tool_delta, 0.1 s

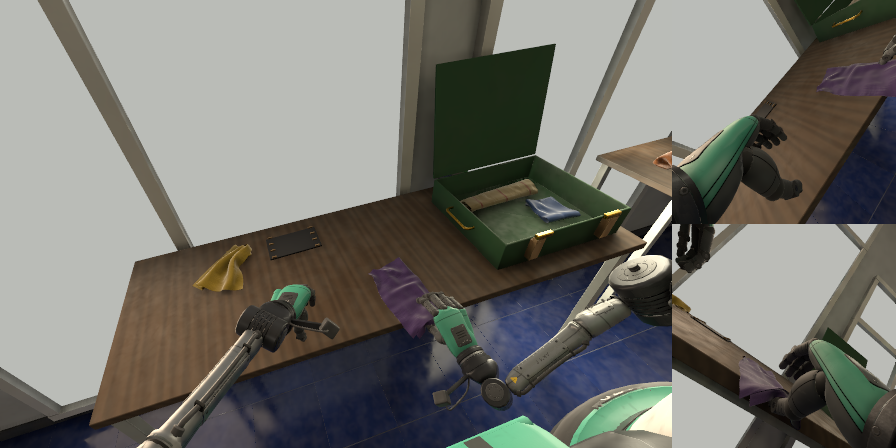R 164 673 458, -29 54 79, -19 -84 50, 41, tips 15 18 125, 21 77 126, 4 71 126, -12 72 122, -28 66 109. L -116 602 408, 2 99 17, -14 17 -98, 65, tips 15 -7 124, 21 -86 125, 4 -86 125, -12 -87 122, -28 -90 109. Base. Camera 700, -5 63 77, 100 8 0

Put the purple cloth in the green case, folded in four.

R500497501501500500491t500505500i500494500m500495500r500495500l501495500 L500500500t500500500i500500500m500500500r500500500l500500500 B500500500
